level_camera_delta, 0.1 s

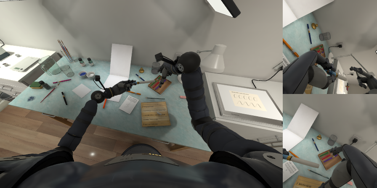R 109 395 387, -27 96 2, 11 1 99, 96, tips 15 -12 123, 24 106 124, 6 106 126, -10 41 66, -21 39 60. L -47 447 390, 98 -19 3, -7 -49 -87, 5, tips 15 -33 124, 24 -53 126, 6 -54 125, -10 -40 61, -20 -36 57. Base. Head 0 55. Camera 700, 0 82 57, 100 0 0

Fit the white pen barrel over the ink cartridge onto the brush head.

R500500500t500500500i500500500m500500500l499500500 L500500500500500500495t501486495i498508497m500508496r500500500l501500500 B500500525
